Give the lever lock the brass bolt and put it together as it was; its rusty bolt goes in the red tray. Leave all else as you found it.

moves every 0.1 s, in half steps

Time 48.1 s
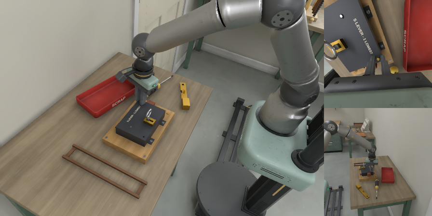C546 R496649401500600500434500575014e570543379

R500500500500600500500
R500500500500562500500
hold
hold
hold
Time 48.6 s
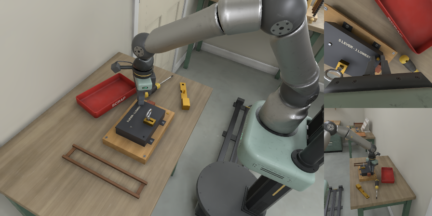C546 R496649401500600500477500597014e570545375

R500500500500500500486
hold
hold
hold
R500500500500492500500
R500500500500454500500
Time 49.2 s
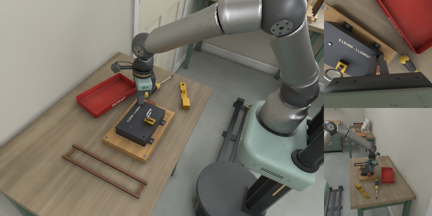C546 R496649401500600500475500597008e570545375

R500500500500414500500
R500500500500396500500
R500500500500392500500
R500500500500392500500
R500500500500394500500
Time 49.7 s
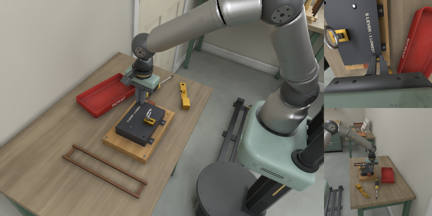C546 R496649401500600500407500536008e570542384

R500500500500394500500
R500500500500392500500
R500500500498392499500
R500500500498394499500
R500500500500394500500
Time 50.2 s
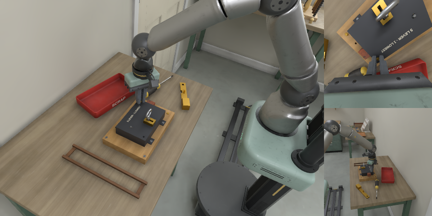C546 R496649401500600500421500439008e571540393

R500500500500392500500
R500500500500392500500
R500500500500392500500
R500500500500394500500
R500500500500394500500
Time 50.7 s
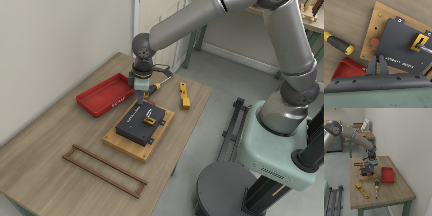C546 R496649401500600500511500401008e571540401

R500500500500392500500
R500500500500392500500e500502524
R500500500500392500500
R500500500500394500500
R500500500500394500500
